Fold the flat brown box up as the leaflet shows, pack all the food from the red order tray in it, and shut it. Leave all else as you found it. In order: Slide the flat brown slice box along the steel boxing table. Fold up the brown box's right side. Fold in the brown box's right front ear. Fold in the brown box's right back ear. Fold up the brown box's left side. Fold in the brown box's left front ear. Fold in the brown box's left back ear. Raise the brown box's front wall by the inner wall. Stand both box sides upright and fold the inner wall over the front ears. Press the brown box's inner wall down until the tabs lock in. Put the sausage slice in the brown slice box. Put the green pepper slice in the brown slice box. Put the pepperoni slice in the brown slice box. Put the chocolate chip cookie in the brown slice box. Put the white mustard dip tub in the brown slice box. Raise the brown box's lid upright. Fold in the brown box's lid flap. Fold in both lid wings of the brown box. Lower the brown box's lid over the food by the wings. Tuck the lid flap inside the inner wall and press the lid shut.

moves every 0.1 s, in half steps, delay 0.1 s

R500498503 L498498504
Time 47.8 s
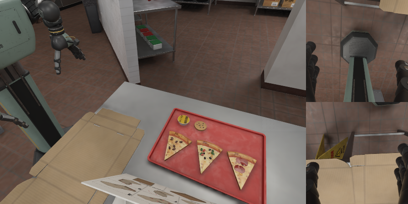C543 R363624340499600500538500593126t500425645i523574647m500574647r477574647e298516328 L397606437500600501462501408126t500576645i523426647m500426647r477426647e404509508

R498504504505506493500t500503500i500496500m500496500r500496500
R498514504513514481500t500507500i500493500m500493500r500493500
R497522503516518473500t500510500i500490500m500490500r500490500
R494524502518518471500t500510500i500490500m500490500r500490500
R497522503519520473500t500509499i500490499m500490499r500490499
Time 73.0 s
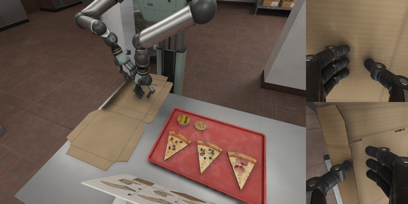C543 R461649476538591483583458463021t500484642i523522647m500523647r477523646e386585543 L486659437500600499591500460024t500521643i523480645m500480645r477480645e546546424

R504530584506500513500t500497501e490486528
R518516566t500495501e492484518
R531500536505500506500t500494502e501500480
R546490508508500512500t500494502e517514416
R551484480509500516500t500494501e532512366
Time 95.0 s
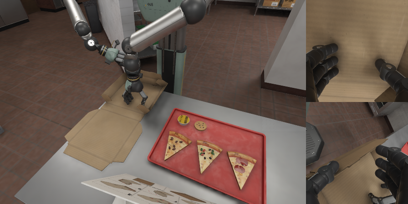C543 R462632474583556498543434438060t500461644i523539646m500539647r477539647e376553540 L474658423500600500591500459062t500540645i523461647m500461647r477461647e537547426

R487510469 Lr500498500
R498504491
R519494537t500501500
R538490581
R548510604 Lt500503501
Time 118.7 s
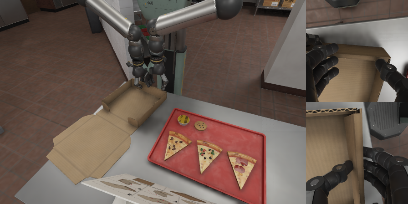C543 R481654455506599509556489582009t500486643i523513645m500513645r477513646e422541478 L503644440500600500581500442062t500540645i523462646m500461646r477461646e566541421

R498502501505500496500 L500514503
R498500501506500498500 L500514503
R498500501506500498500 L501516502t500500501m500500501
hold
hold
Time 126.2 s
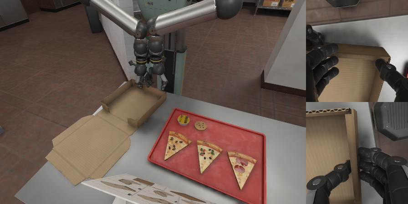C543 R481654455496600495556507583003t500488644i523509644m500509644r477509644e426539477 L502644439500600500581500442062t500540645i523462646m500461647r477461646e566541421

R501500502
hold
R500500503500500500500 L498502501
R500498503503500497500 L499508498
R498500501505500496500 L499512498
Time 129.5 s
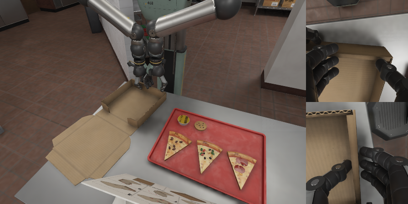C543 R481655455502600503556497583013t500483645i523514645m500513645r477514646e424540478 L502646438500600500581500442062t500541645i523462646m500461647r477461646e565542421

Rt500496500m500506501 L504524505500500500500m500495502
Ri500503500
hold
R500492500i500501500 L504522505m500494502
R500454500 L504518505
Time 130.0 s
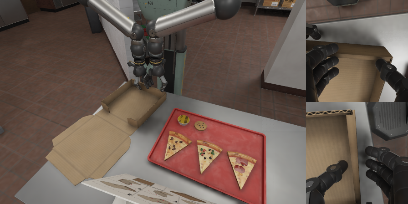C543 R481655455502600503556497583029t500475645i523522646m500522646r477522647e424541478 L502646438500600499581500442062t500541645i523462646m500461646r477461646e565542421

R491418502500504497500 L504514505
R452420512502524493500e433448542 L504508505
R411446522504544486500e396468572 L502504506t500500501
R383468527506556482500 L500500506
R373480531506560482500 L498494507
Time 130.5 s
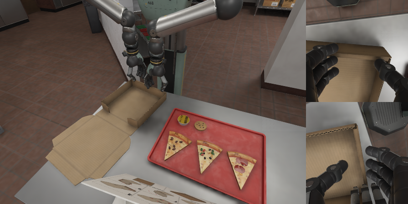C543 R472639457507600503569493572029t500476645i523523646m500522646r477522647e410530487 L502646438499600500581501442062t500539645i523462646m500459647r477461646e565541421

R370482530506562482500 L498490504t500502500m500497500
R376482531504562480500 L501488502m500502499
R379484531506562479500e427510635 L504488502t500501499m500504498
R376484531507562481500e444508631 L504486502m500504499
R379484528506560482500e459512623 L501486502
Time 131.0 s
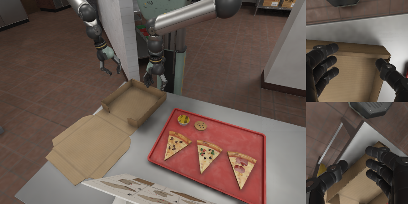C543 R438634464527596498594475522029t500476645i523523646m500522646r477522647e381533523 L502643439500600500581500442064t500541646i523462646m500459647r477461646e566540421

R376484528506562482500e472516614 L503488500
R377484530506562482500e483518605 L501490502
R386486530506558482500e492512586 L501490502
R431492518504536489500e497506545 L504492502
R478496506e498504513
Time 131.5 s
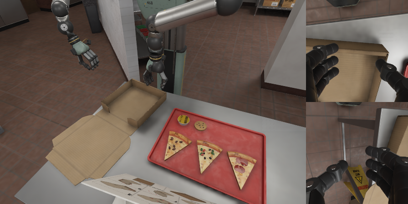C543 R405630472538591484585459467029t500476645i523523646m500522646r477522647e374537554 L502640439500600500581500442062t500541645i523462646m500461647r477461646e566538421

Re499504496
R506496498
R503498500
hold
hold
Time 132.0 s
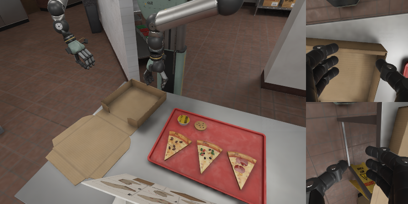C543 R402630472538591482582458462029t500475645i523523646m500522646r477522647e374537556 L502640438500600500581500442062t500541645i523462646m500461647r477461646e566538421

hold
R504498502
L504500502
hold
hold
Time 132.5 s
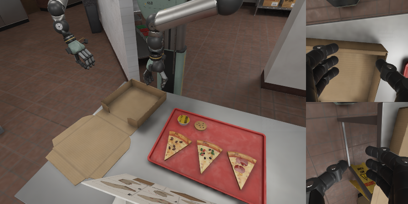C543 R402630472538591482582458462029t500475645i523523646m500522646r477522647e374537556 L502640439500600500581500442062t500541645i523462646m500461647r477461646e566538421

hold
B500504497
B502515487
B504531474
B506544464
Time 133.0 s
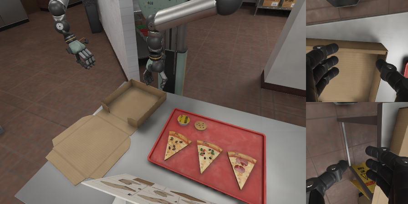C543 R402630474538590481581457460029t500475645i523523646m500522646r477522647e377537557 L502640438500600500580499440062t500541645i523462646m500461647r477461646e567538419

B507552458
B508552457
B507548460
B505536469
B503521481
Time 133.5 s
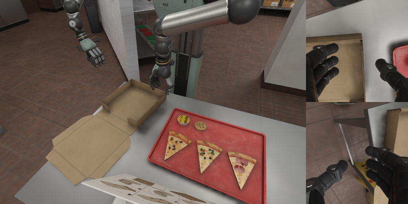C543 R416629476534591476575458449029t500475645i523523646m500522646r477522647e401537563 L509640426500600500570501429062t500541645i523462646m500461647r477461646e569538399

hold
hold
hold
hold
hold
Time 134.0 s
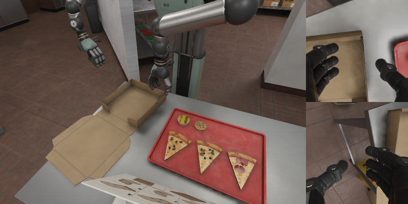C543 R416630478534591475573457447029t500475645i523523646m500522646r477522647e406537565 L507640426500600500568500427062t500541645i523462646m500461647r477461646e568538395

hold
hold
hold
hold
L508492467500544500500t500503500i500496500m500497500r500497500
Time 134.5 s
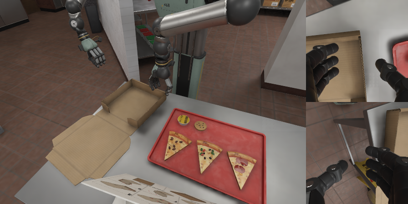C543 R417630477534591475574458447029t500475645i523523646m500522646r477522647e406537565 L508640425500600500569500427062t500541645i523462646m500461647r477461646e568538395

L515488432500588500500t500506500i500493500m500494500r500493500
R506496498 L520490416500604500500t500510500i500490500m500490500r500490500e536470495
L519496418498606501500t500512500i500489500m500489500r500489500e526470499
L517498419498606501500t500512500i500488500m500488500r500488500
L516498420498608501500t500512500i500489500m500489500r500489500
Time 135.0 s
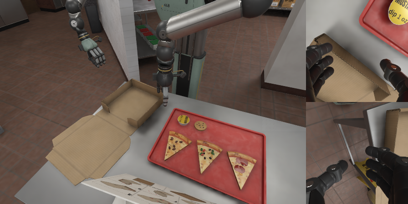C543 R417630477534591475574458447029t500475645i523523646m500522646r477522647e406537565 L512638407500600500494500400083t500551645i523450647m500450647r477451646e575532394

L516498420498608501500t500508500
L517498419497608500500e503476503
L517498419497606500500e495476504
L517498419498606501500e488480505
L517500419500606500500
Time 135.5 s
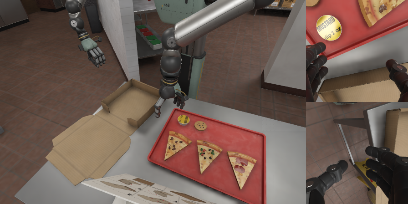C543 R417630477534591475574458447029t500475645i523523646m500522646r477522647e406537565 L516638384500600500413500451100t500559645i523442647m500441647r477442647e578526394

L517498419498608501500
L517500422498608501500
L517506422497606500500
L515532429497594500500e467530499
L511554440498578501500e478564493
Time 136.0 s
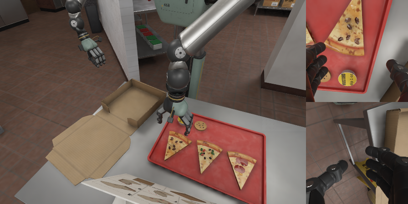C543 R417630477534591475574458447029t500475645i523523646m500522646r477522647e406537565 L519640362500600500411500546101t500560645i523441647m500441647r477442647e574523396

L510544465498548501500e489554494
hold
hold
hold
L503498503500500500500
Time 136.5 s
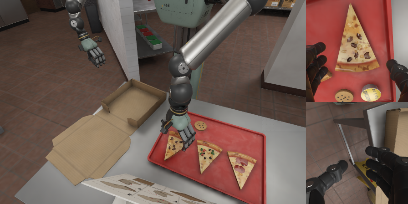C543 R417630477534591475574458447029t500475645i523523646m500522646r477522647e406537565 L521647356500600500428500569101t500560645i523441647m500441647r477442647e572531394

L501500502
Re499510496 L503512503e497520500
L508528506500498500500e503536497
L512540508e505546496
L507540505e499544496
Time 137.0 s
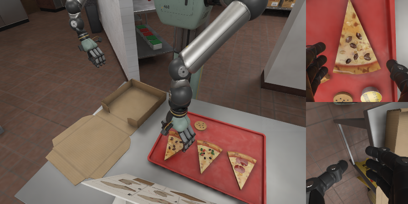C543 R416630477534591475574458447029t500475645i523523646m500522646r477522647e406539565 L521651357500600500427500569101t500560645i523441647m500441647r477442647e572535394

L505534503e497542497
L503522500e496534498
L503510500
L501502502
hold
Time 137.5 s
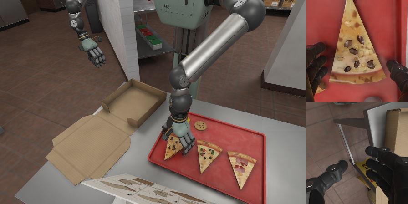C543 R417630477534591475574458447029t500475645i523523646m500522646r477522647e406539565 L522658357500600500427500569101t500560645i523441647m500441647r477442647e573543393

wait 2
Lt500496500i500503500m500502500r500504500
Lt500492500i500507500m500506500r500507500
Lt500489500i500510500m500509500r500510500
Lt500490500i500511500m500511500r500511500
Li500511500m500511500r500512500
Lt500507500i500511500m500511500r500500501
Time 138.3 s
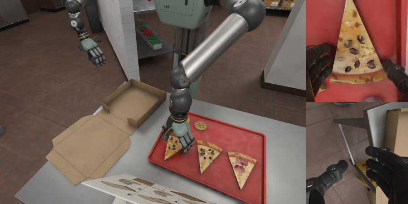C543 R417630477534591475574458447029t500475645i523523646m500522646r477522647e406539565 L522658357500600500427500569084t500551645i523451647m500450647r477450646e573543393

Li500505500m500511500r500499500
Lt500499500i500499500m500498500r500501500
Lt500493500i500498500m500498500r500504500
Lt500486500i500504500m500502500r500510500
Lt500488500
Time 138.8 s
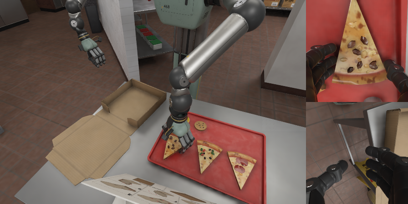C543 R417630477534591475574458447029t500475645i523523646m500522646r477522647e406539565 L522658357500600500427500569079t500554645i523458647m500457647r477452647e573543393

Li500506500m500506500r500509500
Lt500490499m500506499r500510499
Li500503499m500506499r500510499
hold
L504486502t500490500
L504460502
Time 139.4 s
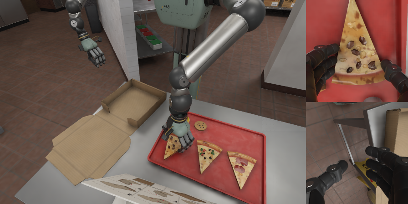C543 R417630477534591475574458447029t500475645i523523646m500522646r477522647e406539565 L522658357500600500428500569073t500550645i523463646m500459647r477455646e573543393

L498426504500496500500
L491392511500488500500
L471400531500462500500
L442442555501428502500
L423478572503404500500
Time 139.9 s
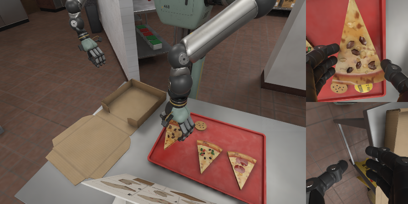C543 R417630477534591475574458447029t500475645i523523646m500522646r477522647e406538565 L519638360500600499419500559073t500550645i523463646m500459647r477455646e577532394

L416494578502396499500
L416498578502394499500
L418500579500394500500
L421498577500396500500
L422498575501398502500e427516523
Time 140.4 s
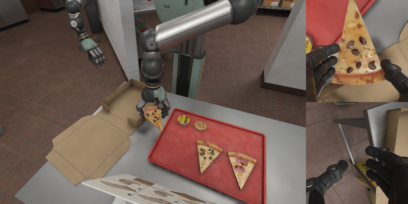C543 R416630477534591475574458447029t500475645i523523646m500522646r477522647e406539565 L496636380500600499405500468073t500550645i523463646m500459647r477455646e564538396

L422498575501400502500e421494531
L421500574501400502500e416484538
L421498574503400500500e415486545
L420498575502398499500e414496551
L422502575500396500500e415506561
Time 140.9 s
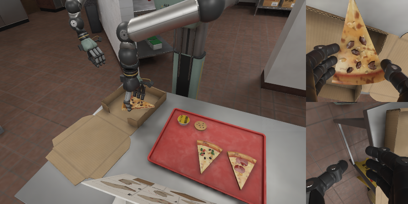C543 R416629477534591475574458447029t500475645i523523646m500522646r477522647e406538565 L474636400500600500470500405073t500550645i523463646m500459647r477455646e543537404

L424506574500400500500e421514561
L437522562500416500500e429526562
L465552536500450500500e451544545
Re499498493 L489572512500478503500e474552528
L501574502e486552515
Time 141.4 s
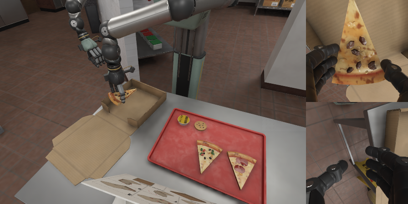C543 R416630478534591475574458447029t500475645i523523646m500522646r477522647e406539565 L455642417501600500546499411073t500550645i523463646m500459647r477455646e524543419

Re499494493 L504564499e489550515
L504548502
L503522500
L504508502
hold
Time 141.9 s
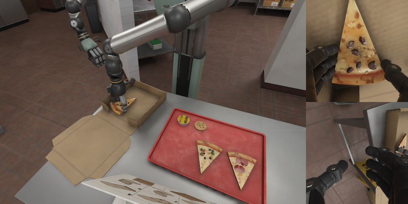C543 R417630477534591475574458447029t500475645i523523646m500522646r477522647e406538565 L455657417500600500548500412073t500550645i523463646m500459647r477455646e523553422

hold
hold
hold
hold
L506496500
hold
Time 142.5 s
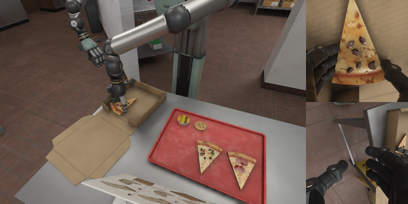C543 R416630477534591475574458447029t500475645i523523646m500522646r477522647e406538565 L455657417500600500548500412073t500550645i523463646m500459647r477455646e523554422

hold
hold
Lt500507499i500494500m500494500r500494500
Lt500508499
Lt500508499i500494500m500494500r500494500
Li500497500m500495500r500496500
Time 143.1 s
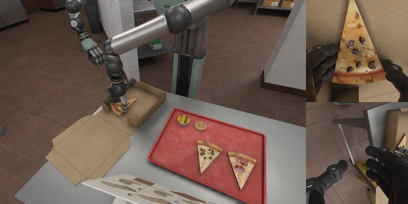C543 R416630477534591475574458447029t500475645i523523646m500522646r477522647e406538565 L455657416500600500548500412080t500553644i523460646m500456647r477451646e523553421

Lt500501501m500498500r500499500
hold
Lt500498501
Li500500501
Lt500498500
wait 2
L503444500t500499500i500491500m500495500r500499500
L510394496500498500500t500503500i500487500m500492500r500496500
L542398472500490500500t500506500i500486500m500490500r500493500e541430456
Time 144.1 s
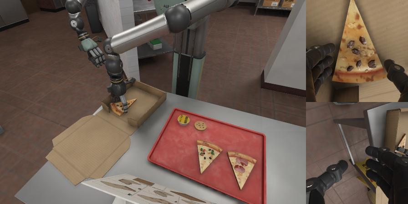C543 R416630477534591475574458447029t500475645i523523646m500522646r477522647e406538565 L455653417500600500548500412086t500555645i523456647m500451647r477448646e524551420

L578438446500484500500e566442442
L599470428502480499500r500496500e581466438
L608490420502476499500e591490440
L606498418502476499500t500501500e592496447
L608498420500476500500e595496454
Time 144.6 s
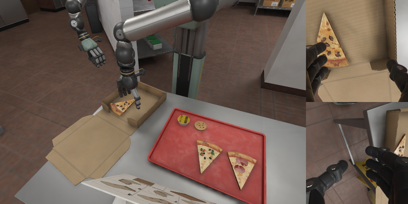C543 R417630477534591475574458447029t500475645i523523646m500522646r477522647e406539565 L474638402500600500561500421101t500560645i523442647m500442647r477442647e543538404

L606496421500478500500e592496463
L608498423500478500500e589500471
L606498421500476500500e588498476
L609500418500476500500e583502483
L606498418500476500500e576498490
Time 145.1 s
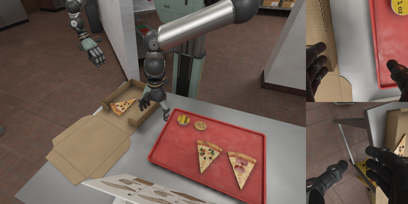C543 R417630478534591475574458447029t500475645i523523646m500522646r477522647e406538565 L503638380500600500577500436101t500560645i523442647m500442647r477441647e570537394

L608498420499476498500
L608498423499476498500
L606498421500476500500
L606500421500476500500
L603506424500478500500
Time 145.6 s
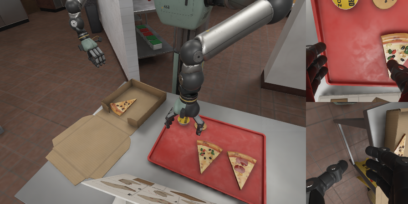C543 R417630477534591475574458447029t500475645i523523646m500522646r477522647e406539565 L532638358500600500589500455101t500561645i523442647m500442647r477441647e591537393

L585534437500482500500
L563556453500486500500
L534542476
L510514494
hold
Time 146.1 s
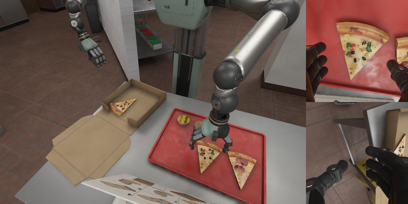C543 R417630477534591475574458447029t500475645i523523646m500522646r477522647e406539565 L552647343500600501595500469101t500561645i523442647m500442647r477441647e597543393

hold
hold
hold
hold
L500500503
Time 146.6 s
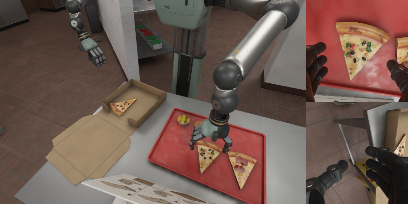C543 R417630477534591475574458447029t500475645i523523646m500522646r477522647e406539565 L551647343500600500595500469101t500561645i523442647m500442647r477441647e598543393

hold
L500498503
hold
hold
L509518508500498500500
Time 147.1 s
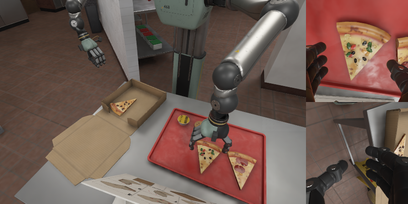C543 R417630477534591475574458447029t500475645i523523646m500522646r477522647e406539565 L551647343500600500595500469101t500561645i523442647m500442647r477441647e597543393

L515536514500496500500
L512542511
L507540505
L501528502
L503516503
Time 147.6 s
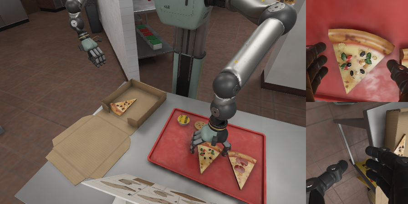C543 R417630477534591475574458447029t500475645i523523646m500522646r477522647e406539565 L553656345500600500595500470101t500561645i523442647m500442647r477441647e598548393

L500504503
hold
L501498502
hold
Lt500497500m500501500r500502500
Lt500494500i500504499m500505500r500505500
Lt500491500i500507499m500508500r500508500
